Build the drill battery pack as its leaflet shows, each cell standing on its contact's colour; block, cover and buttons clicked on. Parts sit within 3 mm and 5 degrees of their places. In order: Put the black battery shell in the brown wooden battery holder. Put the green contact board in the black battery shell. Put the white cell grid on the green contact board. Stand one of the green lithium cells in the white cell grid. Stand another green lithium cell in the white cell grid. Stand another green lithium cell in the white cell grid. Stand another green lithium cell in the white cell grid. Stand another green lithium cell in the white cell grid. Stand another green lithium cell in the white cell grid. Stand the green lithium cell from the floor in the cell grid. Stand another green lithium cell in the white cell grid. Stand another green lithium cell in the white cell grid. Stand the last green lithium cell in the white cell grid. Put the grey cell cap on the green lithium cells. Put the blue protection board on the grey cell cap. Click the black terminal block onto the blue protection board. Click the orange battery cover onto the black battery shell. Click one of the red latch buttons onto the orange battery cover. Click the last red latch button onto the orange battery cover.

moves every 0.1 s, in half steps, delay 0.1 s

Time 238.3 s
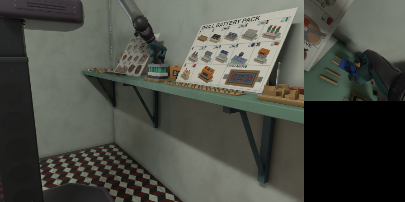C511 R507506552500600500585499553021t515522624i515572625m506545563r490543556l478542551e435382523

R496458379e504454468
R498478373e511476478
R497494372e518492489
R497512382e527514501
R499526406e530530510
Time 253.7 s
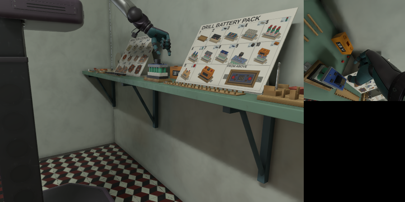C511 R516493523525587457585501552034t515514625i515581626m507543574r490540566l479540559e416386528

R588518562557498521500
R585542560554498521500e644518459
R576554552548498519500t500499500e630540468
R563556543541498516500e610548471
R545542529530500510500
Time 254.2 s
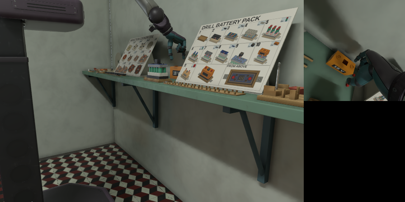C511 R535499538511599494585494552042t515508625i515586626m507543575r490540566l479540559e448382517

R524524515518500506500
hold
hold
hold
hold
R501518498
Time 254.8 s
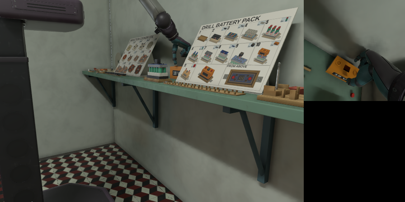C511 R539504541507600505585491552042t515508625i515586626m507543575r490540566l479540559e458386514

R502536501
R502548501501500498500
R502546501
R501532498
hold
